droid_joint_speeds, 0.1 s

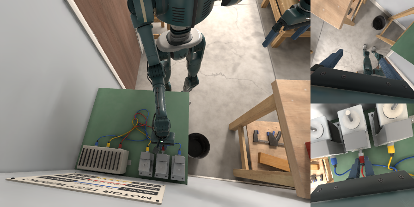R joints 40 -4 12 62 -14 -81 10, 627 -277 51, 33 -11 -94, -32 -95 -1, 14. L joints -24 126 38 115 123 -84 43, 374 283 371, 0 0 -100, 0 -100 0, 110. Torso joints 508. Base. Camera 718 -259 838, -41 0 -91, 22 97 -10

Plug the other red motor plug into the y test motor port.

[0.16, 0.05, -0.01, -0.30, -0.01, 0.13, 0.03, 1.00, -0.03, 0.02, 0.01, -0.03, 0.01, 0.01, -0.01, 0.00, 0.000, 0.000, 0.000, 0.00]
